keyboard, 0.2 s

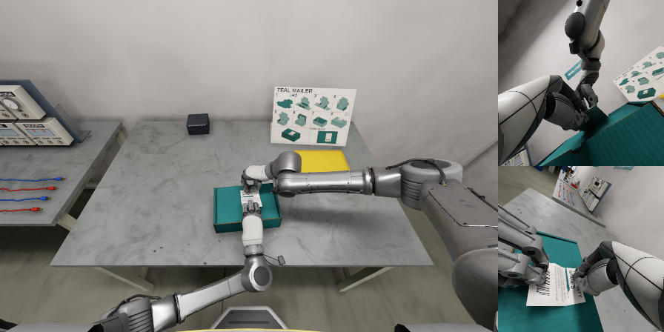R 2 678 457, -12 99 0, -90 -11 43, 0, tips 18 48 133, 27 57 136, 7 55 134, -11 45 65. L 13 657 366, -10 47 88, 5 88 -46, 0, tips 17 -44 134, 25 -57 135, 7 -57 136, -11 -53 130. Base. Head 0 49. Camera 778, 0 76 65, 100 0 0

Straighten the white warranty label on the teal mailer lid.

R> thumb 4 17 -8 index -2 -8 -4 middle -1 -8 -4 L> thumb 1 3 0 index 0 -3 1 middle 0 -2 1 ring 0 -1 0
